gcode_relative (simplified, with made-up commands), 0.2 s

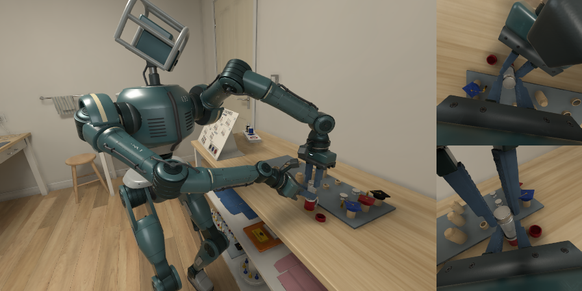R 519 290 67, 55 68 -48, 77 -63 -2, 24. L 520 292 116, -1 0 -100, -94 34 1, 26. Base. Camera 750 -343 484, -70 62 -34, 68 74 -5

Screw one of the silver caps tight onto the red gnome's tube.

T1 G91 G1 X0.0 Y0.0 Z0.0 A0.2 B0.2 C0.0 S16.5
T2 G91 G1 X0.0 Y0.0 Z0.0 A0.2 B0.0 C0.1 S16.2
